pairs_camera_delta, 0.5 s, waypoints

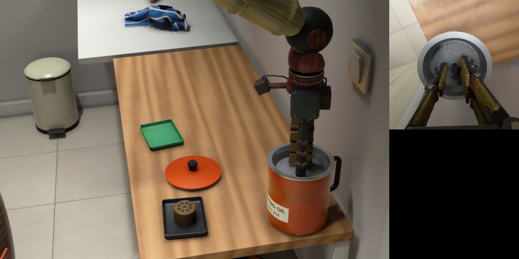R 211 63 1159, 5 85 52, 14 -53 84, 25. Camera 816, -4 -85 -53

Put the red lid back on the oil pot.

position x=-6 y=-34 z=-16 grip=+21
